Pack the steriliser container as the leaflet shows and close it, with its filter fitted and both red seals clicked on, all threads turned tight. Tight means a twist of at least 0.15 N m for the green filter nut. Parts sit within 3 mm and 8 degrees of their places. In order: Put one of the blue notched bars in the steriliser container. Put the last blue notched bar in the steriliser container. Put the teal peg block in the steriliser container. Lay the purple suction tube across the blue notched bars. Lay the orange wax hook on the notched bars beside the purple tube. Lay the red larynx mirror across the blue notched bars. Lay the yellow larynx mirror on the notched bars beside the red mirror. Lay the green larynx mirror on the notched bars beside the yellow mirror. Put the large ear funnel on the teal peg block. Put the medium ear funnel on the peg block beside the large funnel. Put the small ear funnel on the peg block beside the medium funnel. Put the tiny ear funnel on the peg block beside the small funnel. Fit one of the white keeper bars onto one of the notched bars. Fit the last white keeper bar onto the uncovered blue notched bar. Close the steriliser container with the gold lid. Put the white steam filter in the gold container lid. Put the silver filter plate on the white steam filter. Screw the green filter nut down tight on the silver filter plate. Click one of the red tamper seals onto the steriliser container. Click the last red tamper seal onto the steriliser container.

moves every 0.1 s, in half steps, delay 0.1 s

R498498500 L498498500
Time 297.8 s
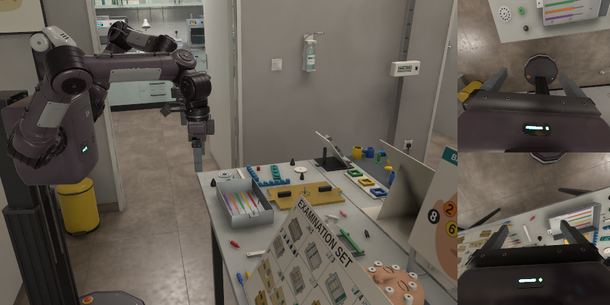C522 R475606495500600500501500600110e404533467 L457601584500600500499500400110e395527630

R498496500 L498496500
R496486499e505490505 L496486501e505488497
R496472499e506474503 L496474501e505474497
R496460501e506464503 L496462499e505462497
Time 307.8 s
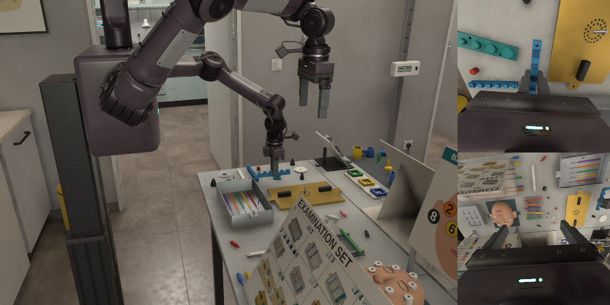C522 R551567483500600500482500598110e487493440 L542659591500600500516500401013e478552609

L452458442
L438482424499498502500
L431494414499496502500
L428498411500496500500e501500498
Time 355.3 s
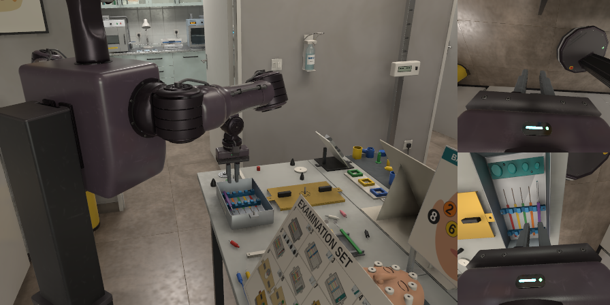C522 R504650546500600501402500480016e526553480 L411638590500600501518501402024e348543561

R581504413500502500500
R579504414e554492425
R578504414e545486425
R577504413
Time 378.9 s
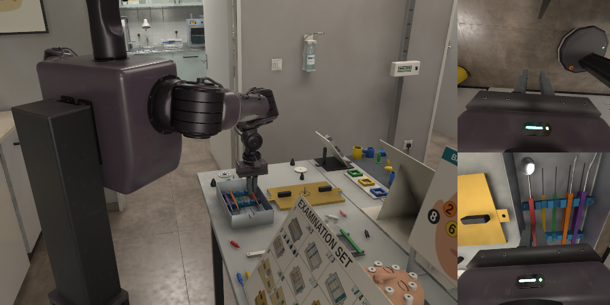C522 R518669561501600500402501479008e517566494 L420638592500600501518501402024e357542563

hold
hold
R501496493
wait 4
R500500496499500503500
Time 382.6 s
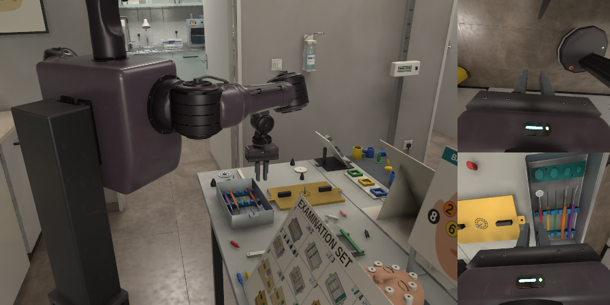C522 R530650546500600501402500482016e539553477 L420638592500600501518501402024e357542563

R578508401500506500500e556496415
R578506401500506500500e548494417
R577506402498506501500
R577506402498506501500
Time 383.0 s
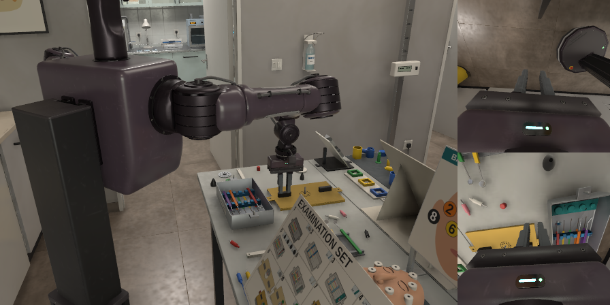C522 R547652525500600500401500487016e551552457 L420638592500600501518501402024e357542563

R577508402500506500500
R577506402500506500500
R578506401500506500500e513492426
R577508404500506500500
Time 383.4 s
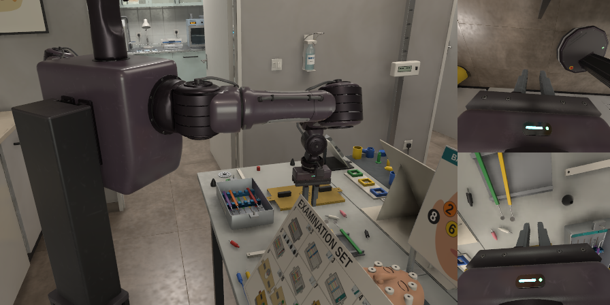C522 R564653504500600500400500491016e556551437 L420638592499600501518501402024e357542563

R571510409500506500500
R553514428499504498500
R536516453499504498500
R518518477
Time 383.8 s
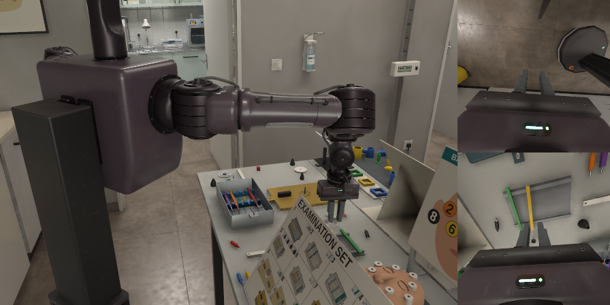C522 R577657488500600500400500495016e556552426 L420638591499600501518501402024e357542563

R503516492
R497508499
R498502501
hold
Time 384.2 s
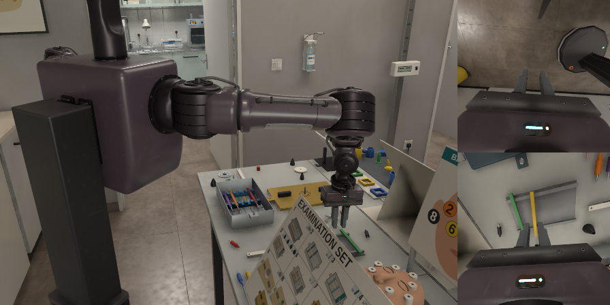C522 R578659487500600500400500495016e556553426 L420638592499600501518501402024e357542563

hold
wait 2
R498498501
R496498502
hold
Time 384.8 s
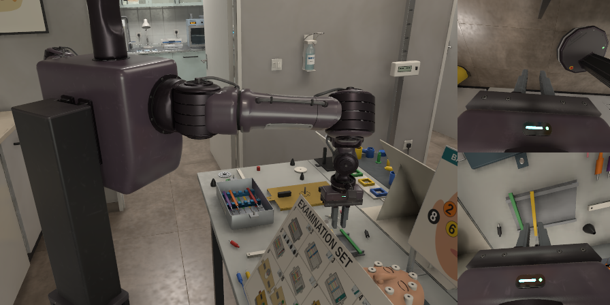C522 R578659488500600500400500495016e556553426 L420638592499600501518501402024e357542563

R496498500
hold
hold
R500516500
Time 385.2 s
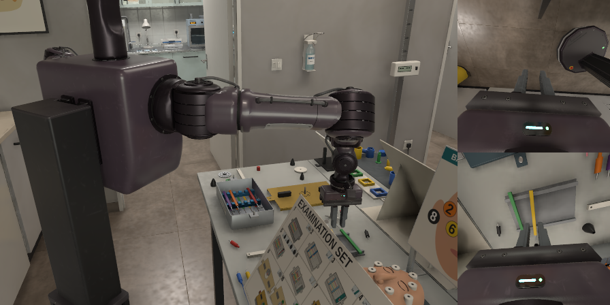C522 R577659488500600500400500495016e556553427 L420638592499600501518501402024e357542563

R498536501
R498546501501498502500
R498544501
R499536498
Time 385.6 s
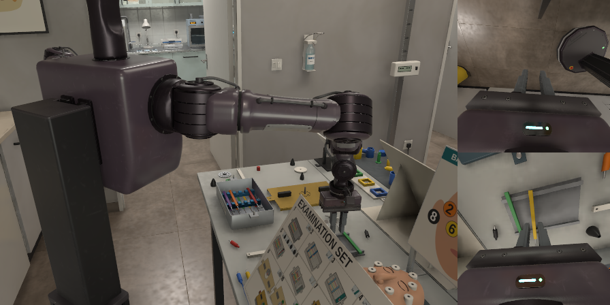C522 R577667489499600500400499494016e556557430 L420638592499600501518501402024e357542563

R499526498
R497516499
R497508499
hold
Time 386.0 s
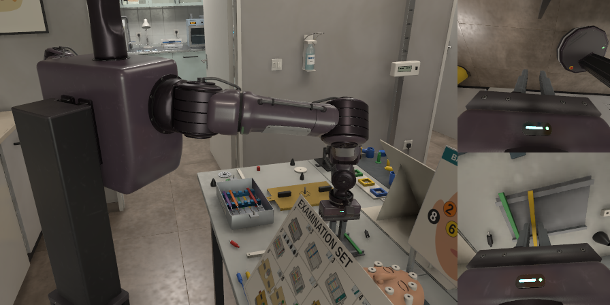C522 R577673489499600500400499494016e555559432 L420638592499600501518501402024e357542563

hold
R499498498500500500484
hold
hold
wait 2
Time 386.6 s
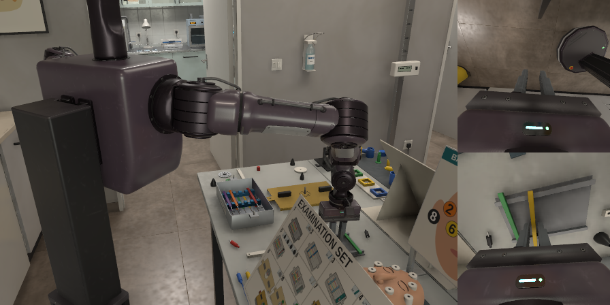C522 R577673489499600500400499494009e555559432 L420638592499600501518501402024e357542563

hold
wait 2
R498468496e503482497
R497438499e502466486
R492420506500496500500
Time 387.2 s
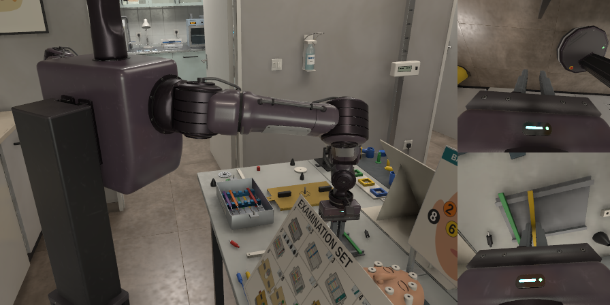C522 R577668489500600501400500494008e556555430 L420638592499600501518501402024e357542563

R482420514500484500500
R465444533500454500500
R450472551499426498500
R442492561499414498500
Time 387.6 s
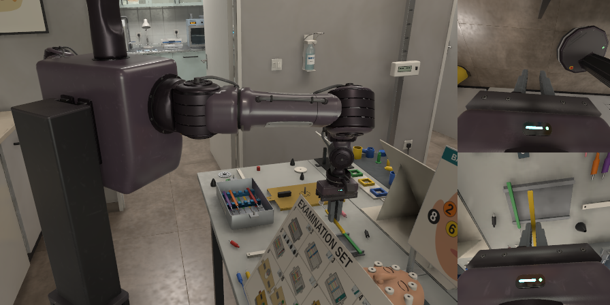C522 R572655494499600501405500470008e556550431 L420638591499600501518501402024e357542563

R439498565500412500500e495488568
R436498564500412500500e492484574
R436496564500412500500
R436498564500412500500
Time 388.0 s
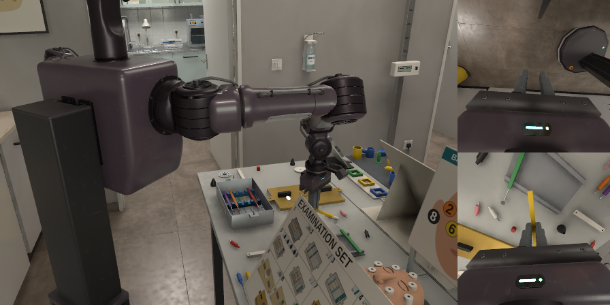C522 R559654509500600500444500417008e554547446 L420638592499600501518501402024e357543563

R438498563502412499500
R438498563502412499500
R439498565502414499500e466486581
R439498565502414499500
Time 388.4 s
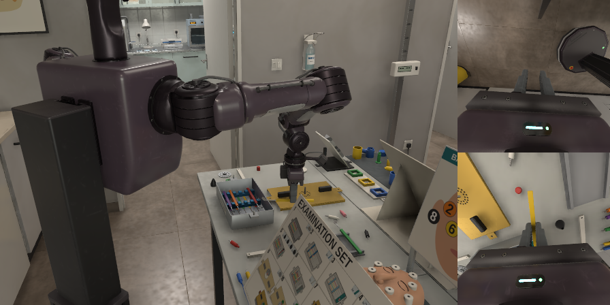C522 R545654523500600500509500400008e549545461 L420638592499600501518501402024e357542563

R438498563500412500500
R440498562499412498500
R441496564502412499500e450510569
R440498562502412499500
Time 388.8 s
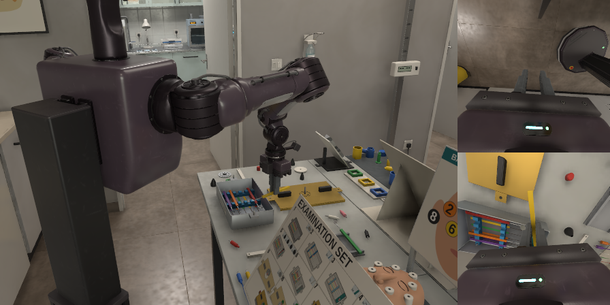C522 R532654538501600499569499428008e540544477 L420638592499600501518501402024e357542563

R440500562500412500500e442508566
R439498565502412499500e434514563
R439498560502416499500e437516555
R451500548502430499500e444516545
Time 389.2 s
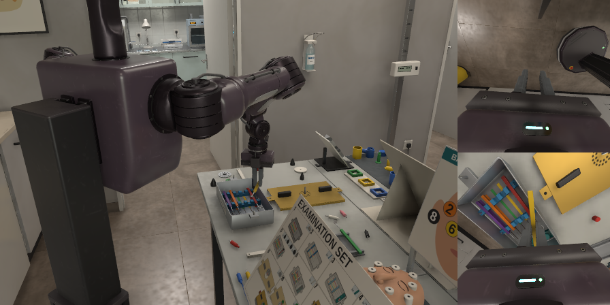C522 R518654553501600500599499486008e527546490 L420638592499600501518501402024e357542563

R467500534500446500500e452516535 Le508502503
R481504517500468500500
R492506506500488500500
hold
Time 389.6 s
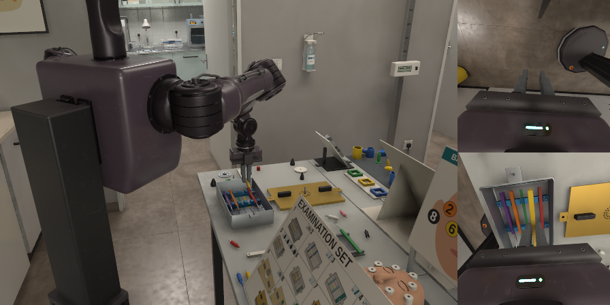C522 R512655560501600500598499520008e520548494 L420638592500600501518501402024e357542563

hold
R500500496502500499500
hold
R500498496
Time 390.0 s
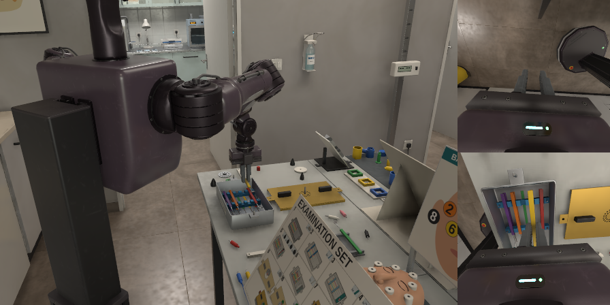C522 R512655560501600501598499520008e520548494 L420638592500600501518501402024e357542563

R502500495
R501510493498498501500
R500522491
R501528493e493538503
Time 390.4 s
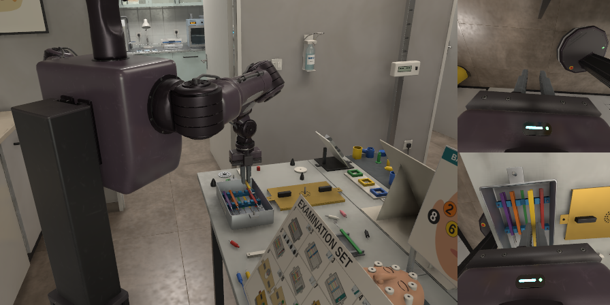C522 R512658560501600500598499521008e519549495 L420638592500600501518501402024e357542563

R502532495
R502534495
R500532496
R498526496
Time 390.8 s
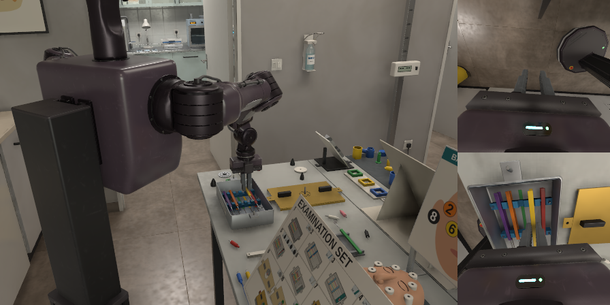C522 R512665559501600499598499521008e518556495 L420638592500600501518501402024e357543563

R498518496
R500510496e491524504
R500506496
hold
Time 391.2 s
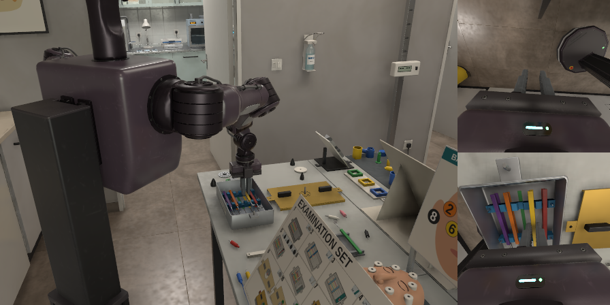C522 R512669559501600500598499521008e517560495 L420638592500600501518501402024e357543563

hold
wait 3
R502498495
R501498493
hold
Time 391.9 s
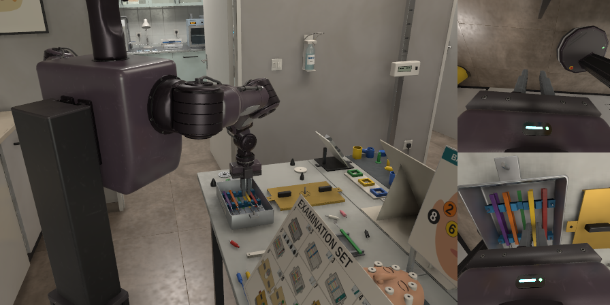C522 R512669559501600500598499521008e518560495 L420638592500600501518501402024e357543563

hold
hold
R501498497498500501500
R500500500499502503500
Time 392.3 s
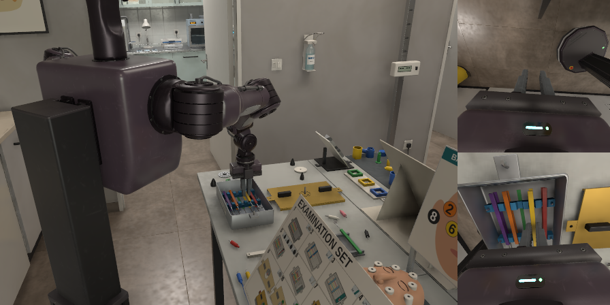C522 R512669559501600499598500521008e517560495 L420638592500600501518501402024e357543563

R499502498
R501506497
R500510496
R500510496
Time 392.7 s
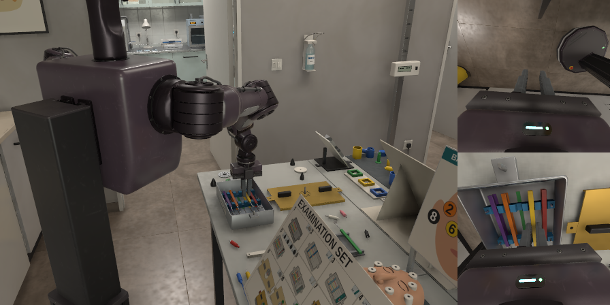C522 R512670560500600499598501520008e516562495 L420638592500600501518501402024e357543563

R500508496
R500508496
R500506496
hold
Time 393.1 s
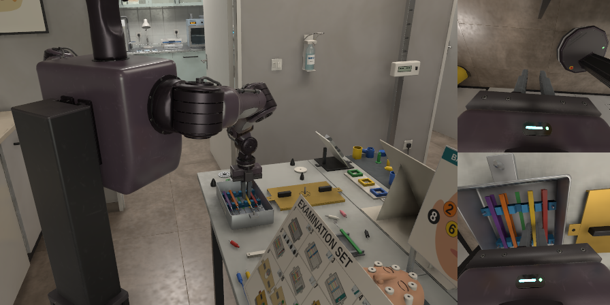C522 R512672560500600499598500520008e515563496 L420638592500600501518501402024e357543563

R500498496
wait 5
R500498496500500500510
R500498496500500500505
hold
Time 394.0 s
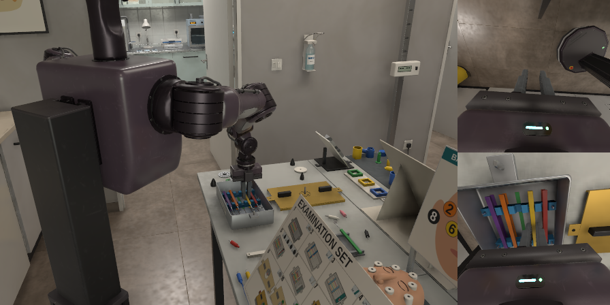C522 R512672560500600499598500520008e515563496 L420638592500600501518501402024e357543563

hold
hold
hold
R500492496
R499474494
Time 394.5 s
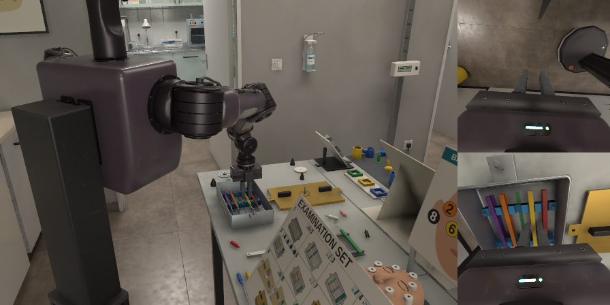C522 R512672560500600499598500520013e515563496 L420638592500600501518501402024e357543563

R500450496
R500422496
R508408488500500500503
R524418471
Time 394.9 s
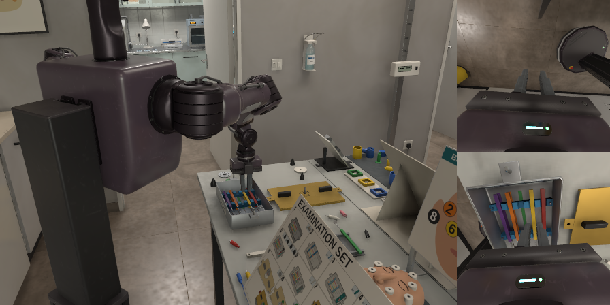C522 R512659560500600499598500521013e522552493 L420638592500600501518501402024e357543563

R544446452
R568476432500502500500
R585496420
R589504414
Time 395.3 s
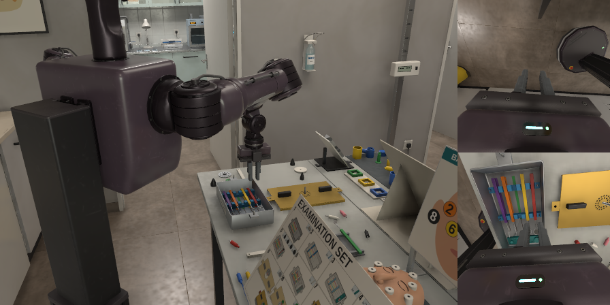C522 R524650548500600500598500520016e537545481 L420638592500600501518501402024e357543563

R587506415
R584506414
R587504415
R587504415500502500500
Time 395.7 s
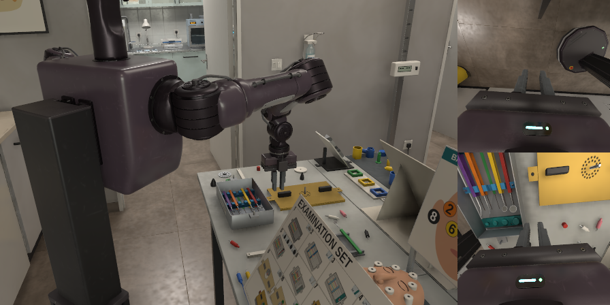C522 R543651530500600500598500520016e548543463 L420638592500600501518501402024e357543563

R589506414
R587504415e526508427
R588504417e523514428
R587506415e516518434
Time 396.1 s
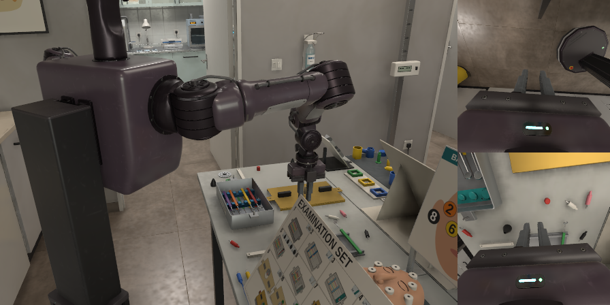C522 R562652512500600500598500519016e554544446 L420638592500600501518501402024e357542563

R587506415500502500500
R586506418
R575508429e506518460
R554514445501500497500e501522473
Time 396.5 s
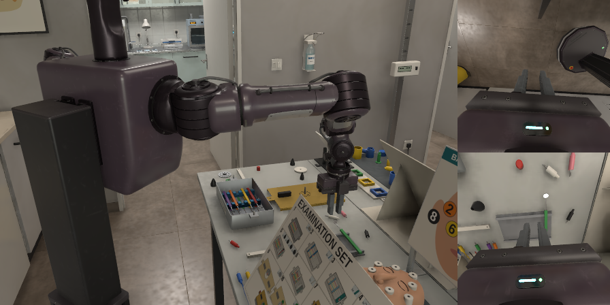C522 R581654494500600500598500518016e556547433 L420638592499600501518501402024e357543563

R535518465e500516491
R515516485e501508508
R500516496
hold
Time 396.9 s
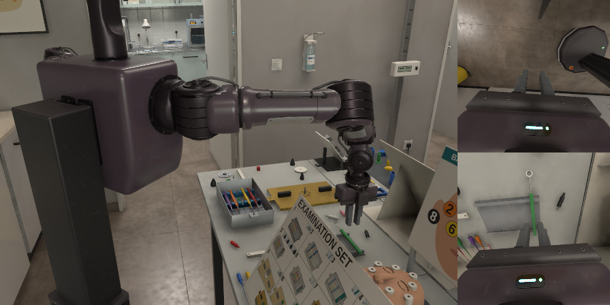C522 R588658487500600500598500518016e556550432 L420638591499600501518501402024e357542563

hold
hold
hold
hold
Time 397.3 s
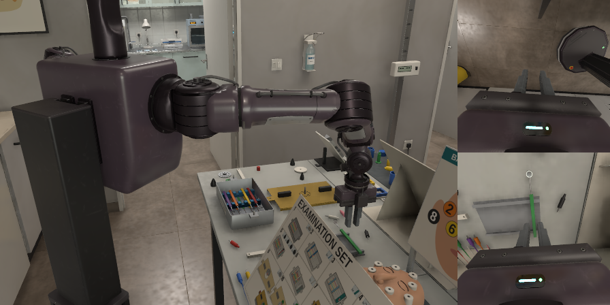C522 R588659488501600500598499518016e556550432 L420638592499600501518501402024e357542563

hold
hold
R496498502
hold
hold
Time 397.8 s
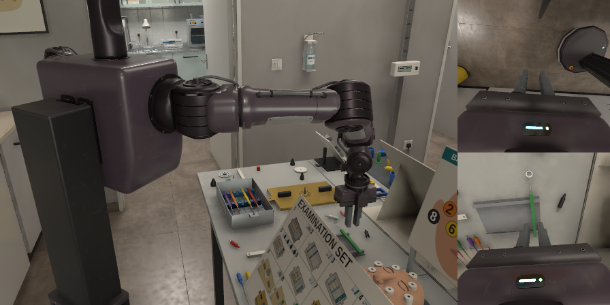C522 R588659488501600500598499518016e556550432 L420638592499600501518501402024e357542563

hold
R498518496498502501500
R498536496
R497546499
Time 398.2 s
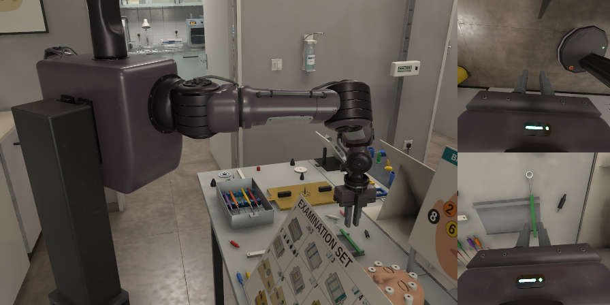C522 R588661488500600499598500517016e556552434 L420638591499600501518501402024e357542563

R497546499
R497538497501500502500
R497526497
R499516498
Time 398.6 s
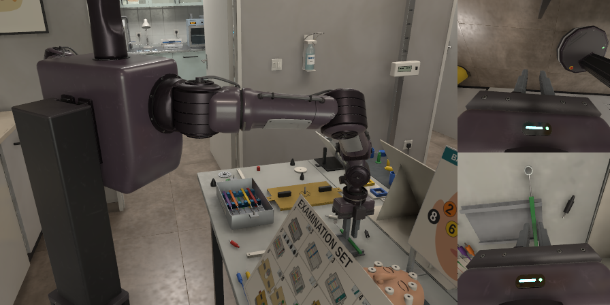C522 R588671488499600499598501517016e555556437 L420638592499600501518501402024e357542563

R499508498
hold
hold
R497498499499500498484
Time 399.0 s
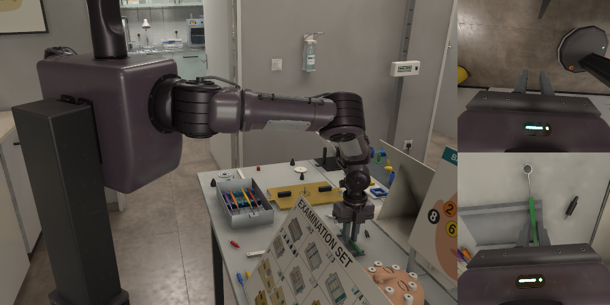C522 R588673488499600500598501517016e555557438 L420638592499600501518501402024e357542563

hold
hold
hold
R499498498
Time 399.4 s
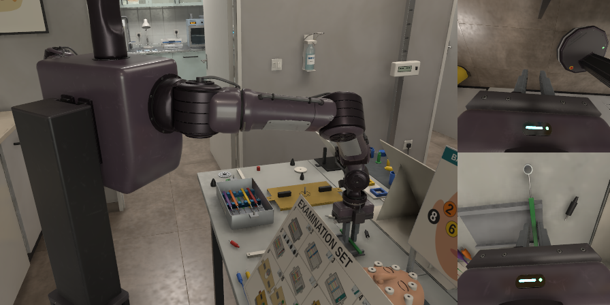C522 R587673488500600499598500517015e555557438 L420638592499600501518501402024e357542563

hold
hold
hold
R499468498
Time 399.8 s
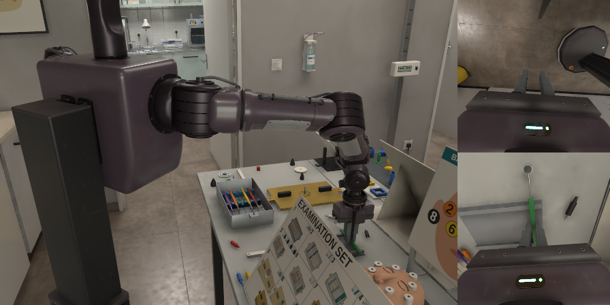C522 R588673488500600499598500517008e555557438 L420638592499600501518501402024e357542563

R497434499500502500500
R488416508501510502500
R472420517500522500500
R449446538500550500500
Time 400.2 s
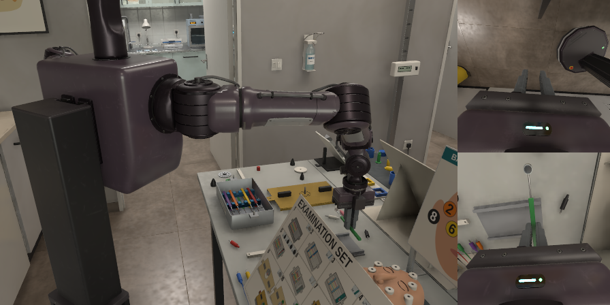C522 R585657490500600500600500509008e556550432 L420638591499600501518501402024e357542563

R430476558498576501500e498500534
R419494569498588501500e497508552
R416496573500592500500
R414498572501594502500
